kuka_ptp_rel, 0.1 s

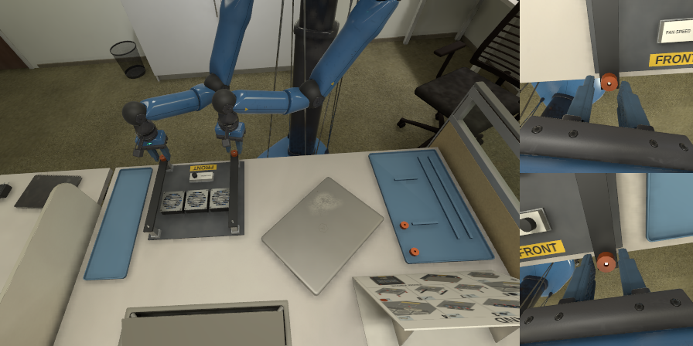R joints 27 24 86 0 -110 130, 515 -441 844, 0 0 -100, 38 -93 0, 34. L joints -49 28 83 0 -111 -124, 415 -175 865, 0 0 -100, 11 -99 0, 34. Torso joints 647. Base. Camera 953 156 1598, -52 -23 -83, -32 94 -6

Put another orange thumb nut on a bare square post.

R: PTP_REL {A1 -0.82, A2 -0.53, A3 2.61, A4 0.09, A5 -1.35, A6 -0.39}
L: PTP_REL {A1 0.86, A2 -1.80, A3 3.22, A4 0.09, A5 -0.78, A6 7.25}
